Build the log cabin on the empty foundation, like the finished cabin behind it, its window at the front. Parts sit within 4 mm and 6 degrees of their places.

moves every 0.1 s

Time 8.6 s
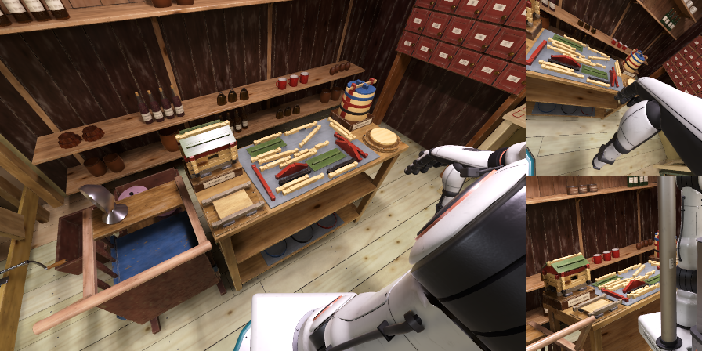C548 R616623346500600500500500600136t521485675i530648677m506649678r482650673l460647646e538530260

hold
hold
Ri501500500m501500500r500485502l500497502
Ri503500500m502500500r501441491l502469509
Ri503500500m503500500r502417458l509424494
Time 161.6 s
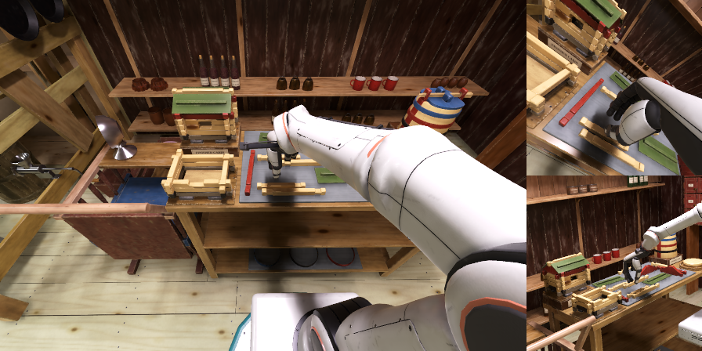C548 R513634377500600500499500600020t521546677i533587678m509587678r486557594l470555585e540531252

R515516500
R506511500
hold
hold
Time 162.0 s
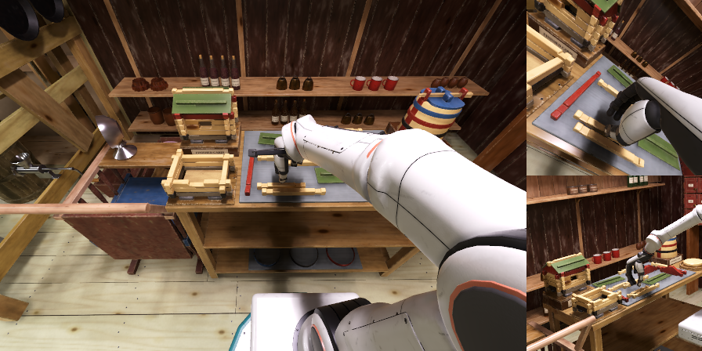C548 R517639377500600499499501600020t521546677i533587678m509587678r486557594l470555585e540530253

hold
R501504500
R501509500499501500500
R500512500
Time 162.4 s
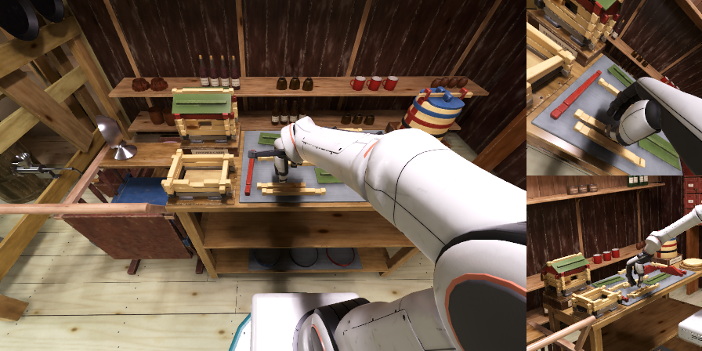C548 R517640377501600499499501600020t521546677i533587678m509587678r486557594l470555585e539530255

R500511500500500500500
R501509500
R501506500
R500503502
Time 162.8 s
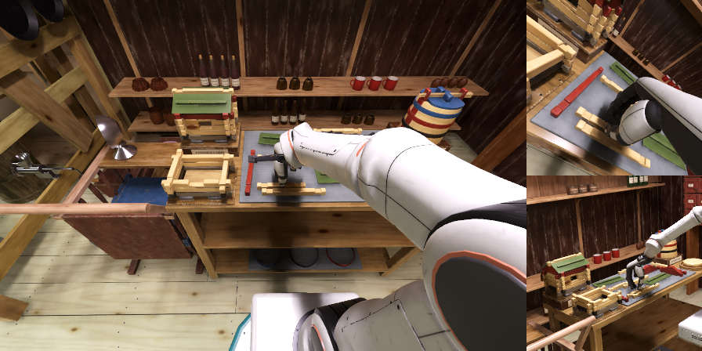C548 R517645377501600499500501600020t521546677i533587678m509587678r486557594l470555585e539530257

R500501506
R501500508
R501500509
R500500510
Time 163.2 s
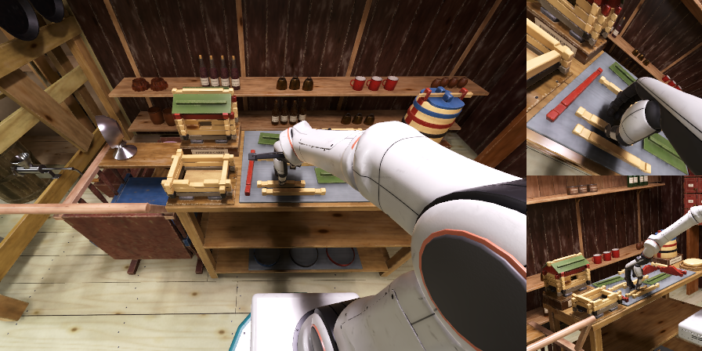C548 R517646381501600498500502600020t521546677i533587678m509587678r486557594l470555585e538530260

R500500510
R501500506
Rt501500499
hold
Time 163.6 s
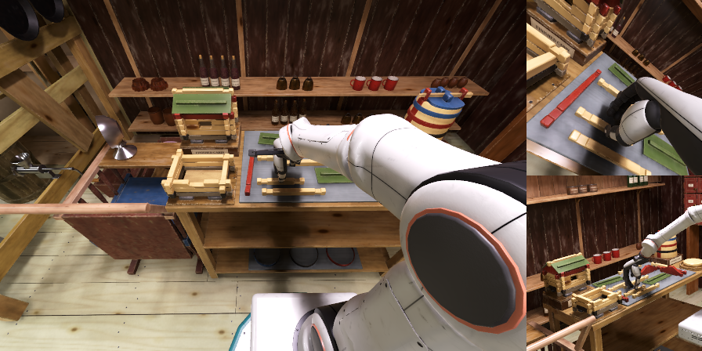C548 R517646384501600498500502600021t521545677i533587678m509587678r486557594l470555585e538530263

hold
hold
hold
R501497499t500497501i500503500m500503500
R501496498t500496501
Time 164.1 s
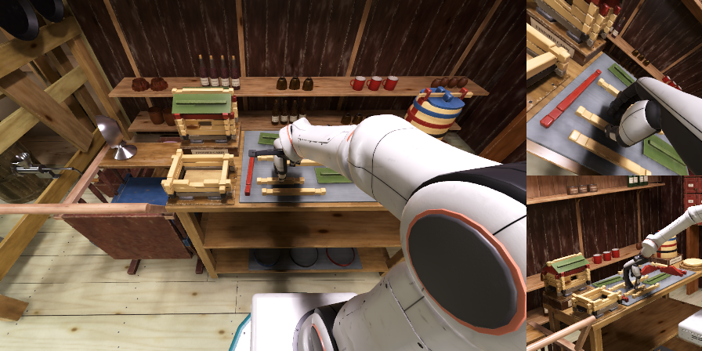C548 R517645383501600499500501600021t522545676i533588678m509588678r486557594l470555585e538530263

R500497494t500497501
R500500490500499501500t500499500
R500503493
R500507497t500501500
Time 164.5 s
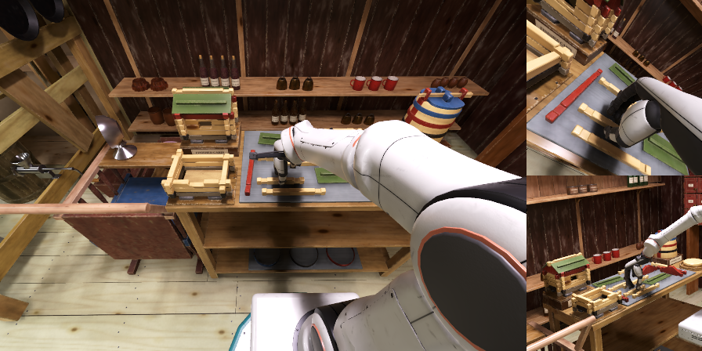C548 R517645381500600499499501600026t521543677i533590678m509590678r486557594l470555585e538530260

R500510499
R500510500
R500506500
hold
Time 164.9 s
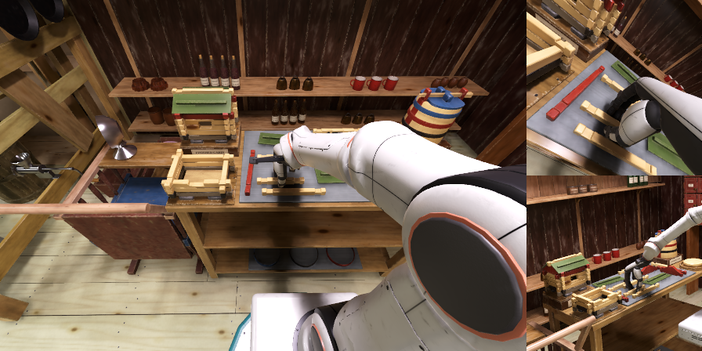C548 R516649381500600499499501600025t522543677i533590678m509590678r486557594l470555585e538530262

R501499499
Rt500503500i500497500m500496500
Rt500506500i500495500m500494500
Ri500495500m500494500
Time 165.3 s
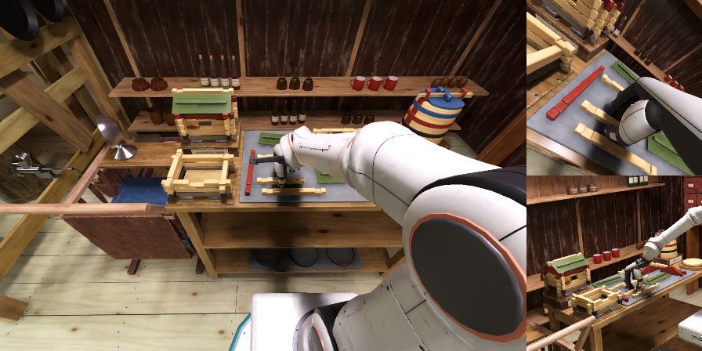C548 R516649381500600499499501600022t522545677i533588678m509588678r486557594l470555585e538530262

Rt500505500i500495500m500494500
Rt500500499i500495500m500499500
Rt500505498i500498499m500497498
Rt501513496i499496498m499495497r500500496l500501497
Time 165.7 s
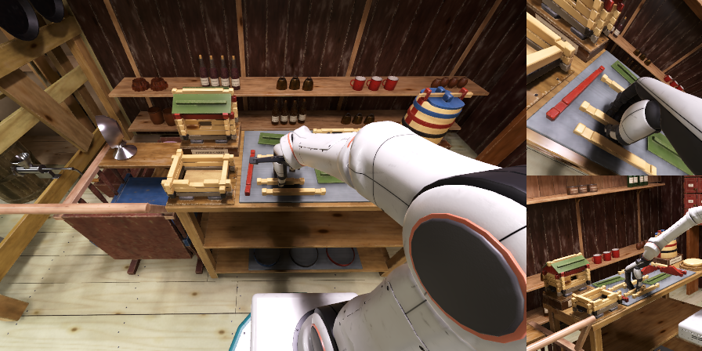C548 R516649381500600499499501600015t522547677i534583678m509584678r486557594l470555585e538530262

Rt502520494i499494497m499492496l501501496
Rt502520494i498492497m499491496r500500496
R500500500r500500496l501501496
Rt501518494r500500496
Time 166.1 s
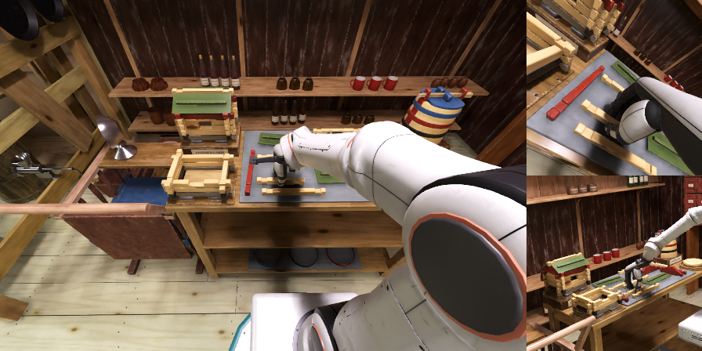C548 R516649381500600499499501600013t522550676i533584678m509583678r486557589l470556580e538530262

Ri499491497r500501496l501501497
Rr500501496l500501497
hold
Rr500501496l500501497
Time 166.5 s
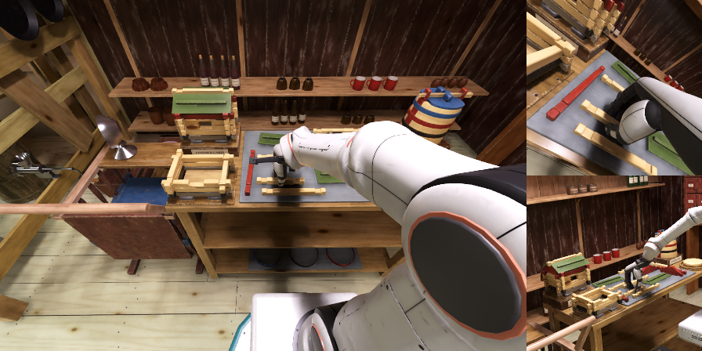C548 R516649381500600499499501600013t522550676i534584678m509584678r486558584l469558576e538530262

R501498499
R501488499r499501497l500501497
R500477500501501500500
R495465500500503500500r499502498
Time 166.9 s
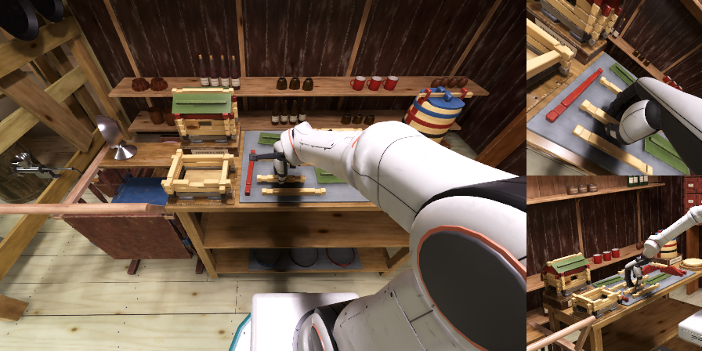C548 R516645381500600500500500600013t522550676i534584678m509584678r486559580l469559573e538530259

R488460499499505500500
R483465499500510500500
R481477499500516500500
R483485500499518500500
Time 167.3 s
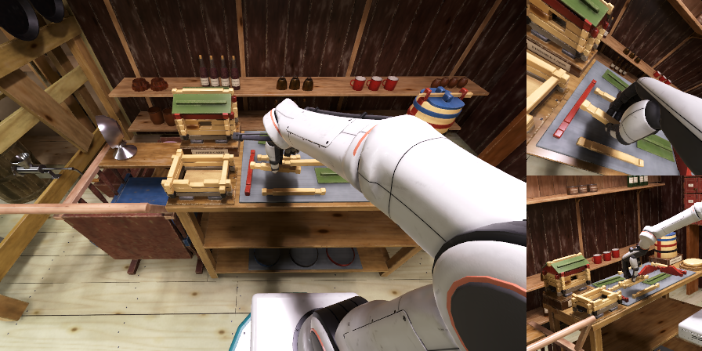C548 R511632381500600500511500599013t522550676i534584678m509584678r485560580l469559572e540530255

R484489500499518500500
R485492500500519500500
R485493500500519499500
R484494500499518499500
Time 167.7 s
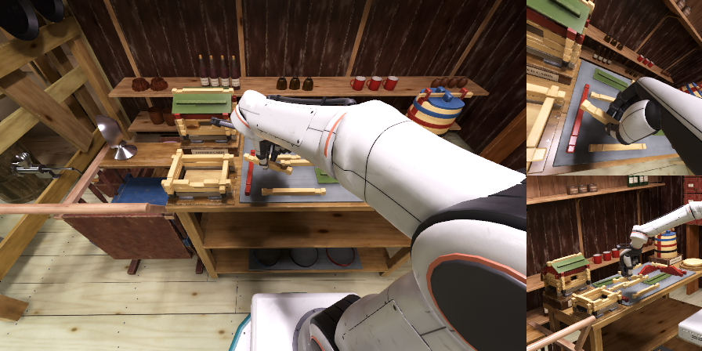C548 R503627381500600500542500591013t522550676i534584678m509584678r485560580l469559572e538530261

R484495499499518500500
R484496499499518500500
R484496499499518500500
R484496500499518500500
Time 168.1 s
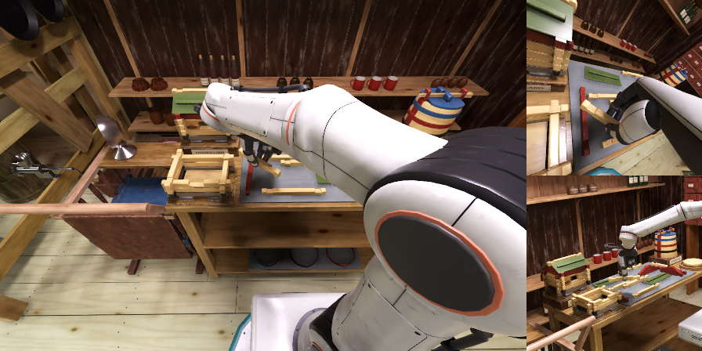C548 R496624381500600500566500575013t522550676i534584678m509584678r485560580l469559572e532531269

R484496500499518500500
R484497499499518500500
R484498499499518500500
R484497500500518500500
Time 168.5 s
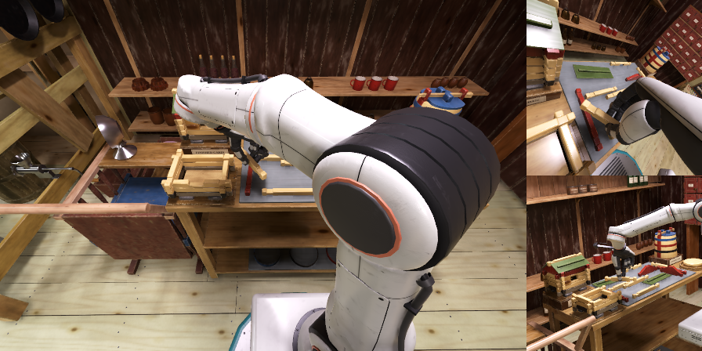C548 R489623381500600500584500554013t522550676i534584678m509584678r485560580l469559572e524533278

R485497500499518500500
R485497499499518500500
R484498499499518500500
R483497499499518500500
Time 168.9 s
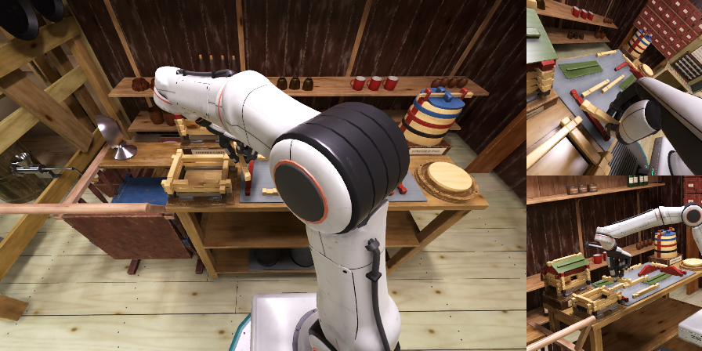C548 R482621380500600500596500529013t522550676i534584678m509584678r485560580l469559572e516538288

R480498499499517500500
R475500499500515500500
R473504499500513500500
R478510499499508501500
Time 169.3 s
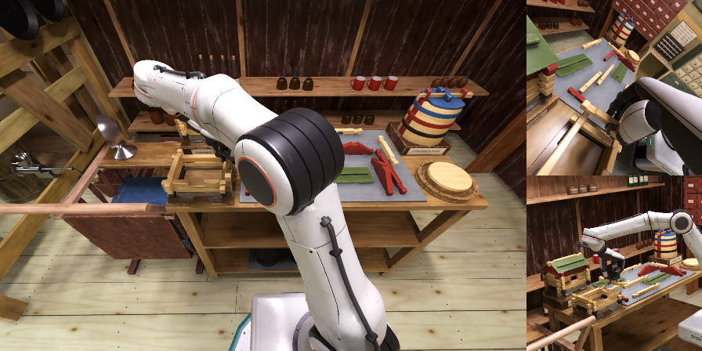C548 R471622380501600500600499505013t522550676i534584678m509584678r485560580l469559572e506545297

R487514500
R496509500
hold
R501499499
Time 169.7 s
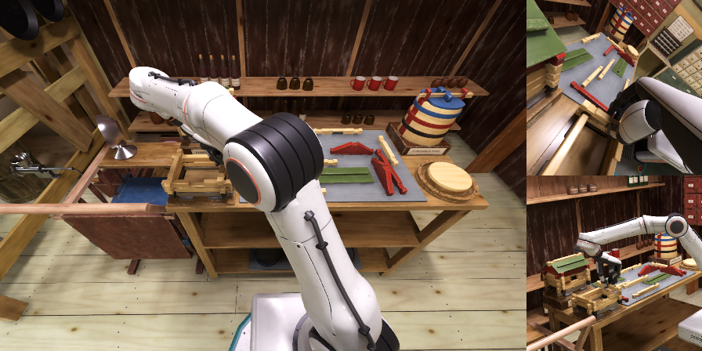C548 R468626380500600499600500503013t522550676i534584678m509584678r485560580l469559572e503547299

hold
hold
R501501499501500500500
R502504499
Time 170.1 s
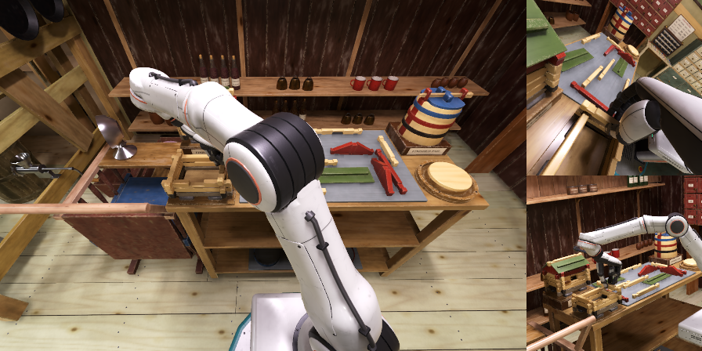C548 R468626380500600500600500503013t522550676i534584678m509584678r485560580l469559572e503547299

R501507499
R501508499
R501508499
R501506499
